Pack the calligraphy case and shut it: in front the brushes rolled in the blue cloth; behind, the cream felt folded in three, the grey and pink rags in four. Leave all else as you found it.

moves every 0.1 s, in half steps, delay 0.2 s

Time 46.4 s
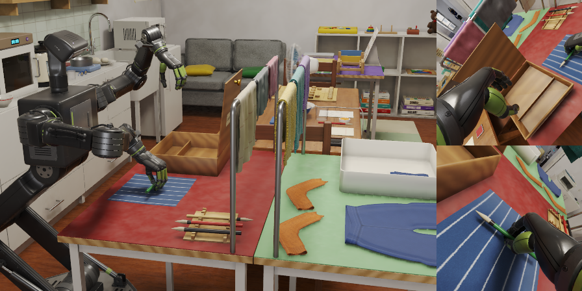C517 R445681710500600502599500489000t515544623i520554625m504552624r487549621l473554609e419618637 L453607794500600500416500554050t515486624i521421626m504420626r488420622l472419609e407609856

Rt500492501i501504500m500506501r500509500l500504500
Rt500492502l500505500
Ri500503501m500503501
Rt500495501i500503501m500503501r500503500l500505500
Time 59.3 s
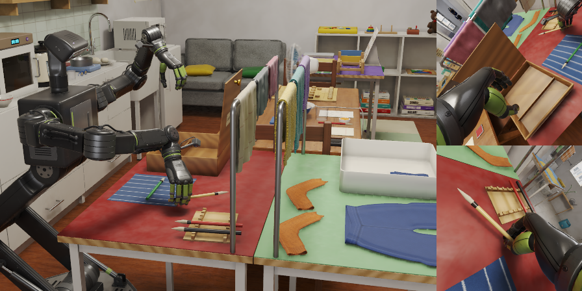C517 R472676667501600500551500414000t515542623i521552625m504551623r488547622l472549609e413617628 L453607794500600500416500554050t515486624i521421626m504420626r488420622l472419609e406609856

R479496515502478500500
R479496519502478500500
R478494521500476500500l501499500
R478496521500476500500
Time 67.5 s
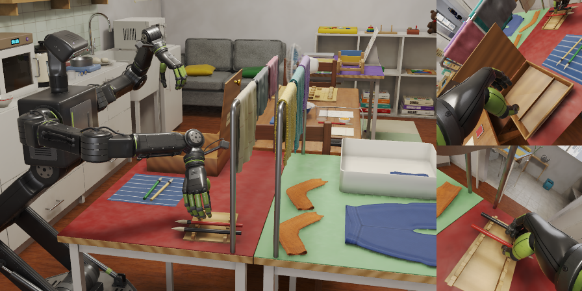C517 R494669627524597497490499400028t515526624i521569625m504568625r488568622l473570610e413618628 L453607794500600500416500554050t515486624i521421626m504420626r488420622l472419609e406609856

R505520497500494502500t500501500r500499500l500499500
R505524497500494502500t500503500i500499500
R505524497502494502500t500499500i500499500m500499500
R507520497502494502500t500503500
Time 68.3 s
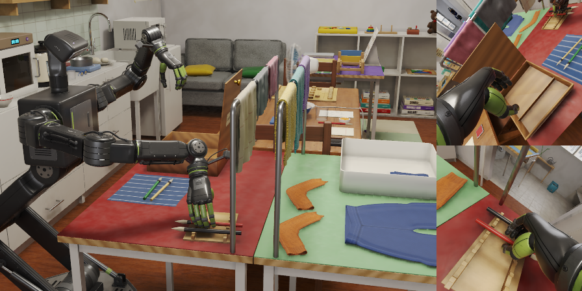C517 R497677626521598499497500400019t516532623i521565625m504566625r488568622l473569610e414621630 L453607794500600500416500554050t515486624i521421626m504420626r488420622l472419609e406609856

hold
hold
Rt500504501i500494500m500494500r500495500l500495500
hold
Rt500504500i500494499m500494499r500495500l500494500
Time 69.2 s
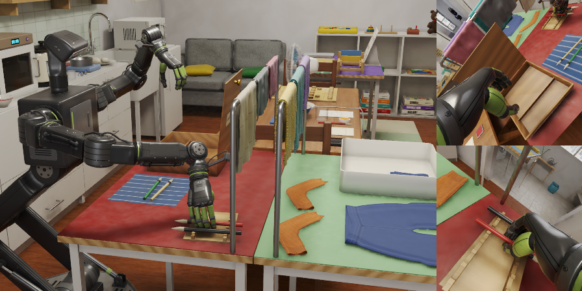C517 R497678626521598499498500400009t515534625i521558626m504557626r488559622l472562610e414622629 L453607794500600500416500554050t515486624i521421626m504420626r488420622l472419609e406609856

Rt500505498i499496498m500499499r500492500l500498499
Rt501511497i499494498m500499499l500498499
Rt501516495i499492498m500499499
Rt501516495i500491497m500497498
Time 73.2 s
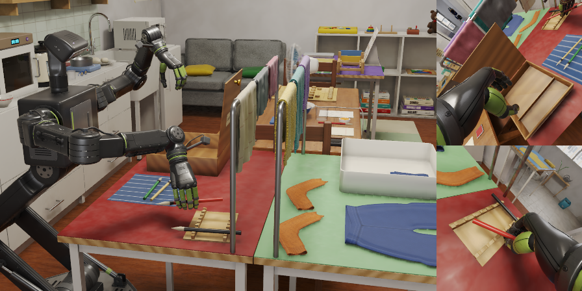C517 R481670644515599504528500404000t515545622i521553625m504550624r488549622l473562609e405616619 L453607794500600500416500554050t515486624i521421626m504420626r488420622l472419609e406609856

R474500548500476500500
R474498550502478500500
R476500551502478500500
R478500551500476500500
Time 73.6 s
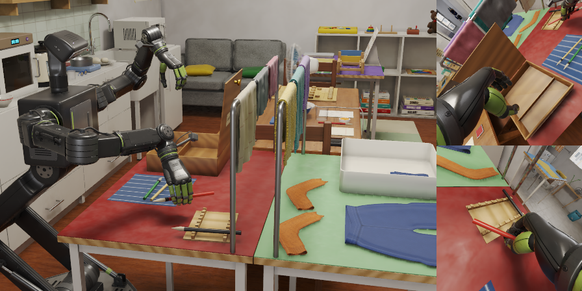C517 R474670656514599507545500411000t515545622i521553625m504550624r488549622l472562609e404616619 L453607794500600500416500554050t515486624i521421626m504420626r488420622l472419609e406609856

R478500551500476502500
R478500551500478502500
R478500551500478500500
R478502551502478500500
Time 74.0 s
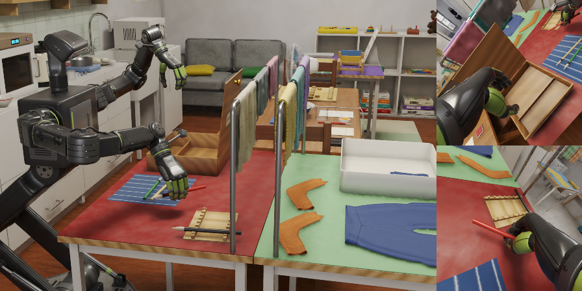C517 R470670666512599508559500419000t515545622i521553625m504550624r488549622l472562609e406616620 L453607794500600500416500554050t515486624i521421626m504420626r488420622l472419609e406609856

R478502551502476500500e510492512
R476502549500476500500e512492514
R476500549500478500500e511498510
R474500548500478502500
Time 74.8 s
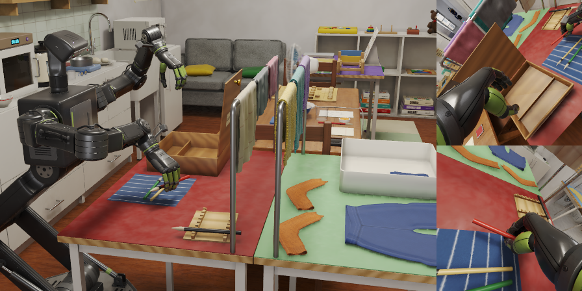C517 R460672688508599511582500443000t515545622i521553625m504550624r488549622l472562609e411615625 L453607794500600500416500554050t515486624i521421626m504420626r488420622l472419609e406609856

R472504546500480500500
R472504546502480500500
R470504548502478500500
R471504544500480498500
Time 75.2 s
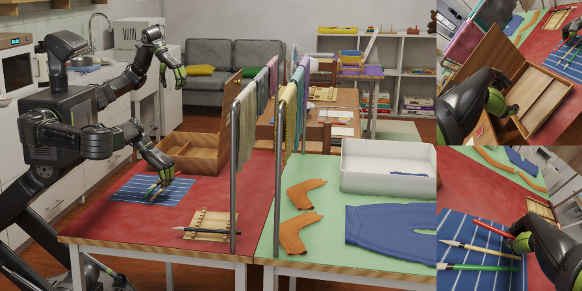C517 R453673700505599513591501459000t515545622i521553625m504550624r488549622l472562609e414616629 L453607794500600500416500554050t515486624i521421626m504420626r488420622l472419609e406609856

R473506540500482500500
R478504533500486500500
R484502524500488500500
R488500514500492500500i499487495
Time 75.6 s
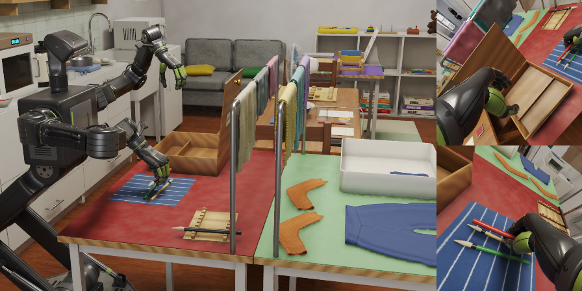C517 R448674709504599513596500470000t515545622i521553625m504550624r488549622l472562609e417617634 L453607794500600500416500554050t515486624i521421626m504420626r488420622l472419609e406609856

R493500507
hold
Rt503516493m501496499
hold
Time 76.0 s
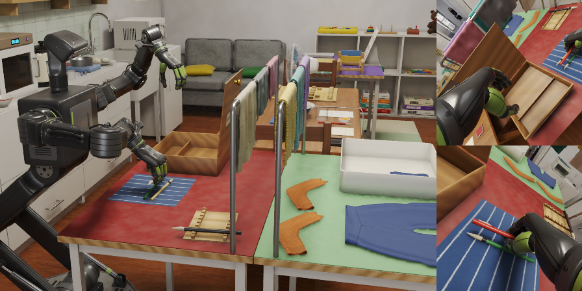C517 R446675712503599513597500475000t515545622i521553625m504550624r488549622l472562609e418617635 L453607794500600500416500554050t515486624i521421626m504420626r488420622l472419609e406609856

hold
R498502500m500496498
R498506500498502500500r500498500
R498510500
R498510500496504501500
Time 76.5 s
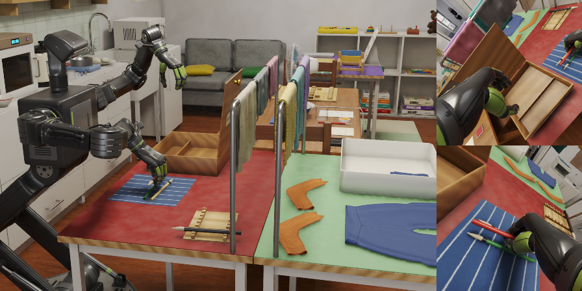C517 R446676712503599513597500474000t515545622i521553625m504550624r488549622l472562609e418618636 L453607794500600500416500554050t515486624i521421626m504420626r488420622l472419609e406609856

R498512500496504501500r500496498
R498512502496502501500r500497498
R498508500496502499500
R498504500498502500500
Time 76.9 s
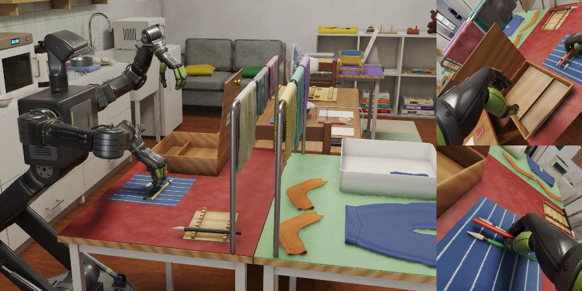C517 R446679712503599510596500472000t515545622i521553625m504550624r487546621l472562609e420619638 L453607794500600500416500554050t515486624i521421626m504420626r488420622l472419609e406609856

hold
hold
hold
Rt501508497i500493498m500498499
Rt501500500i500499500m500499500
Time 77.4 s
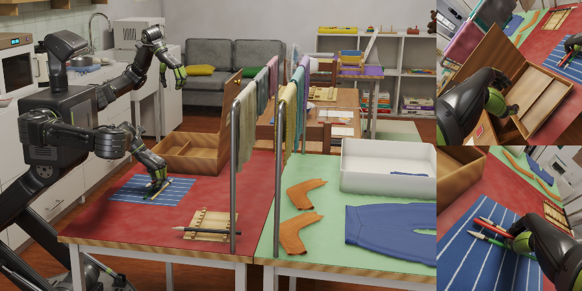C517 R446679712503600509596500471000t515545622i521553625m504550624r488545621l472562609e420619639 L453607794500600500416500554050t515486624i521421626m504420626r488420622l472419609e406609856

Rt500498500i500502500m500502500r500502500l500502500
Rt500496500i500504500m500505500r499505500l500504500
Rt500492500i500508499m500509499r499516502l500505500
Rt500491501m500510501r500511501
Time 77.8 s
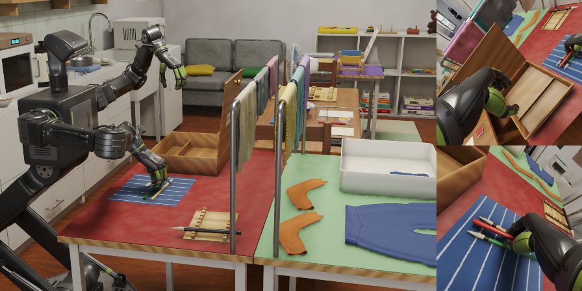C517 R446679712503600509596500471000t515542623i521556626m504552624r487547620l472563609e420619639 L453607794500600500416500554050t515486624i521421626m504420626r488420622l472419609e406609856

Rt500492501r500507500l501499500
Rm500504501r501505500
Rt500497501
hold
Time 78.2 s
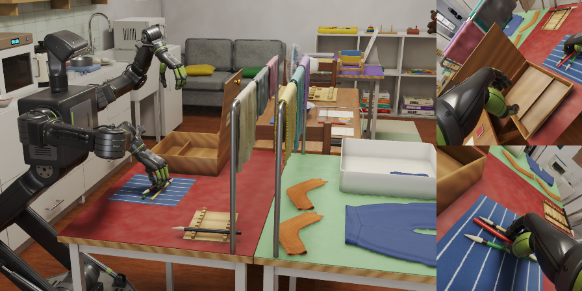C517 R446679712503600509596500471014t515533624i521562625m504562625r487561621l472565609e420619639 L453607794500600500416500554050t515486624i521421626m504420626r488420622l472419609e406609856

hold
R498480498
R498462498m500501500r500501500l500501500
R498458498500506500500
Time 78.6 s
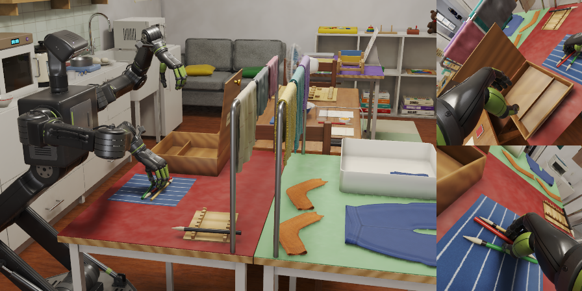C517 R446678712503600509596500471016t515531624i521562625m504562625r488562622l473564609e420618639 L453607794500600500416500554050t515486624i521421626m504420626r488420622l472419609e406609856

R501462494500512498500t500499500i500501500m500501500r500501500l500502500
R507468481500518498500m500501500r500501500
R513472468502524498500t500498500i500502500m500502500r500502500
R520478453503528496500
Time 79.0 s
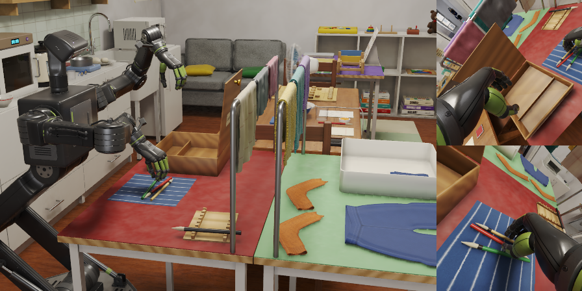C517 R447670710504600509593499464018t515531624i521563625m504563625r488564622l472566609e420614639 L453607794500600500416500554050t515486624i521421626m504420626r488420622l472419609e406609856

R526480437503528496500t500498500i500502500r500502500l500502500
R533482424503528496500m500501500
R536484417500528498500t500498500i500502500m500502500r500501500
R541486411500528498500m500501500r500501500
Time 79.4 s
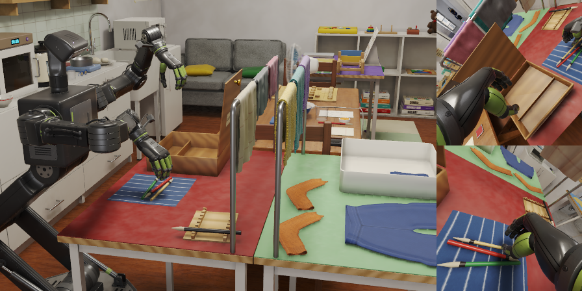C517 R453666698508599510583498445022t515529624i521565625m504565625r488566622l472568609e415612631 L453607794500600500416500554050t515486624i521421626m504420626r488420622l472419609e406609856

R541488407503528496500t500498500m500502500r500502500l500502500
R542490405503528496500m500501500
R544492404501528496500t500498500i500501500m500502500
R541494407501528496500t500499500m500501500r500501500
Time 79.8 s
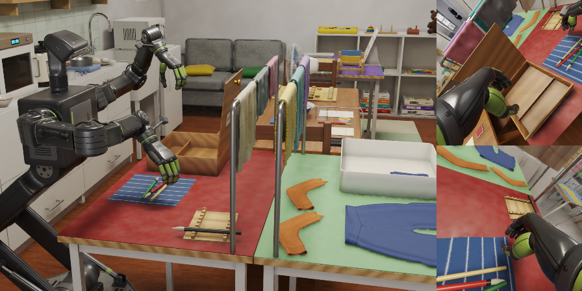C517 R463663678512599509570498429025t515527624i521567625m504567625r488568622l472569609e407612622 L453607794500600500416500554050t515486624i521421626m504420626r488420622l472419609e406609856

R538496413501528496500t500499500i500502500m500501500l500501500
R535498419501528496500
R535498423503528496500
R532500426503528496500
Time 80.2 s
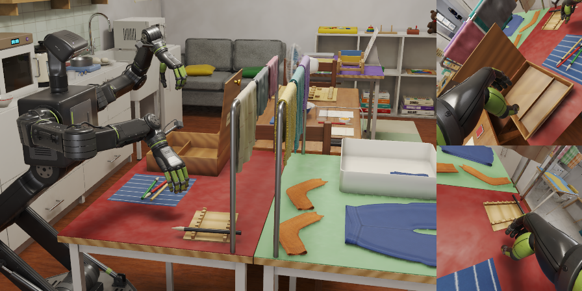C517 R472663659516598507553497415028t515526624i521568625m504568625r488569622l472570609e402612617 L453607794500600500416500554050t515486624i521421626m504420626r488420622l472419609e406609856

R532502426501528496500
R532504428501528496500
R532506428501528496500
R532508428501528496500
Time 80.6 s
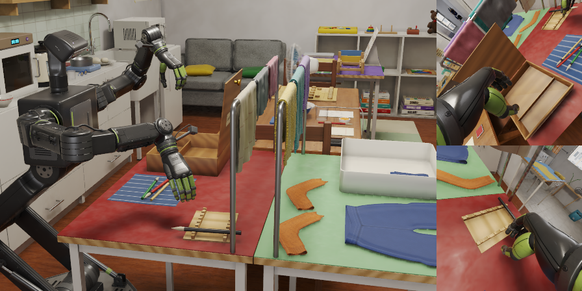C517 R480663643519598505534498406028t515526624i521569625m504568625r488569622l472571609e402614616 L453607794500600500416500554050t515486624i521421626m504420626r488420622l472419609e406609856

R532510428501528496500
R532512430503528496500
R532512430503528496500
R526512437501526496500
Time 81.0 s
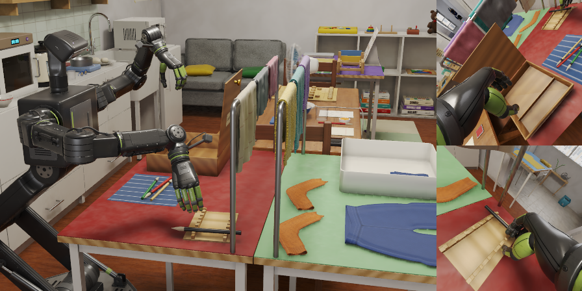C517 R489666625522597502511500401028t515526624i521569625m504568625r488569622l472571609e404616618 L453607794500600500416500554050t515486624i521421626m504420626r488420622l472419609e406609856

R522510449500520498500
R517508460500514498500
R510504473498510498500
R502502486498506498500
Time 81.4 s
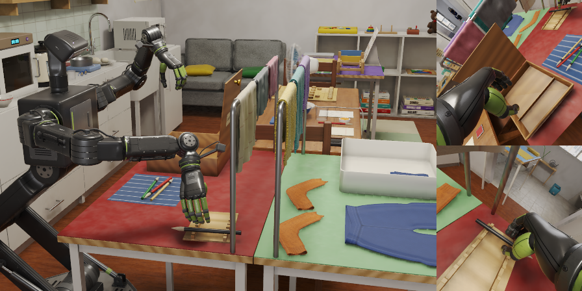C517 R493669616523597500498500400028t515526624i521569625m504568625r488569622l472571609e408617622 L453607794500600500416500554050t515486624i521421626m504420626r488420622l472419609e406609856

hold
R498498500
hold
hold
hold
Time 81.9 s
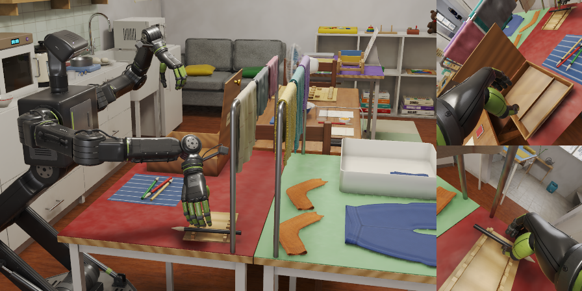C517 R494669614524597499495500400028t515526624i521569625m504568625r488569622l472571609e409618623 L453607794500600500416500554050t515486624i521421626m504420626r488420622l472419609e406609856

R500502500i500499500
R500508498t500501500i500501500l500499500
R502514498502500502500t501505499i500499500m500499500
R502518498t500501500i500498500r500499500
R502522498500498502500t500504499i500499500
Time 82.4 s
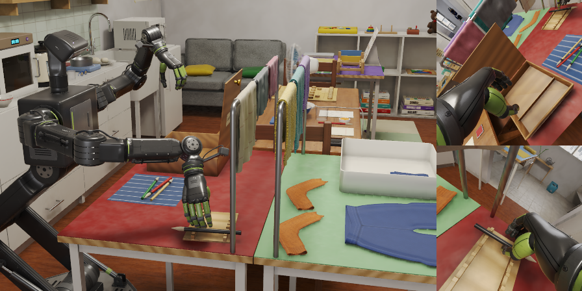C517 R495671614523597499495500400027t515527624i521569625m504568625r488569622l472570609e409619623 L453607794500600500416500554050t515486624i521421626m504420626r488420622l472419609e406609856

R503522496500498502500t500499500i500499500m500499500l500499500
R505520497500498502500t500503500r500499500
R502518498t501506499i500497500m500498500
R500512498t501511497i500495499m500497499
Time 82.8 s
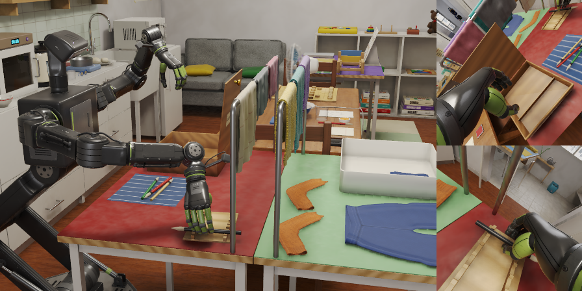C517 R496676614522598499497500400023t515529624i521567625m504567625r488568622l472569609e411621625 L453607794500600500416500554050t515486624i521421626m504420626r488420622l472419609e406609856

R500506498500500500500t500496500i500500501m500501500
Rt499493502i500502501m500501501
hold
hold
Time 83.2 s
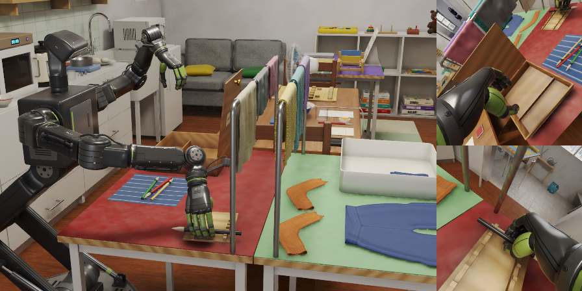C517 R496678613521598499497500400021t515530623i521566626m504566625r488567622l472569609e411622626 L453607794500600500416500554050t515486624i521421626m504420626r488420622l472419609e406609856

Rt500499500
Rt500504500i500496500m500496500r500497500l500498500
Rt500506500i500494500m500494500r500495500l500495500
Ri500493500m500493500r500495500
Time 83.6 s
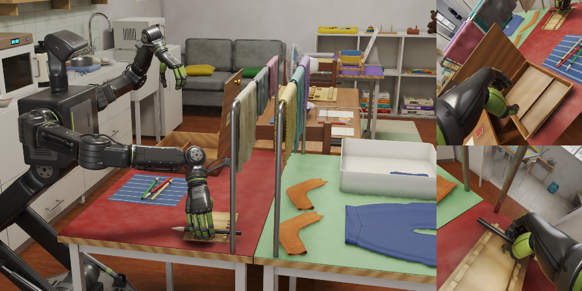C517 R496678613521598499497500400020t515529625i521564626m504564626r488565622l472568609e411622626 L453607794500600500416500554050t515486624i521421626m504420626r488420622l472419609e406609856

Rt500505499i500493499m500493499r500495500l501495500
Rt500505499i500493499m500493499r500495500l501495500
Rt500505500i500494500m500494500r500495500
Rt500499500i499500500m500495500r500495500l500496500
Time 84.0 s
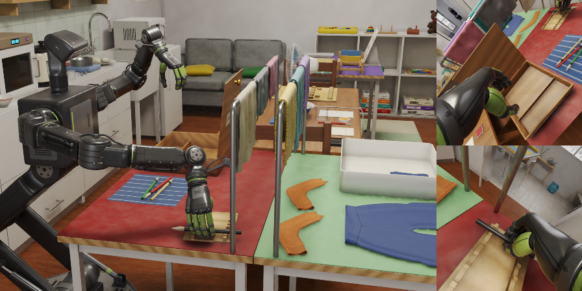C517 R496678613521598499497500400007t515534624i521558626m504556625r488559622l473561609e411622626 L453607794500600500416500554050t515486624i521421626m504420626r488420622l472419609e406609856

Rt500501499i499498499m500500499r500492500l500492500
Rt501506498i500496498m500500499
Rt501512497i500492498m500498499r500496500
Rt501509498i500494499r500497500l500496500
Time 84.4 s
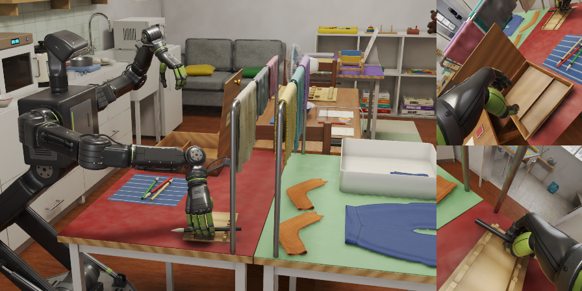C517 R496678613521598499497500400002t515537624i521555625m504554625r488551622l473554609e411622626 L453607794500600500416500554050t515486624i521421626m504420626r488420622l472419609e406609856

Ri500496499
Rt500505499
Rt500506498i500496498r500498499l500499500
Rm500499500
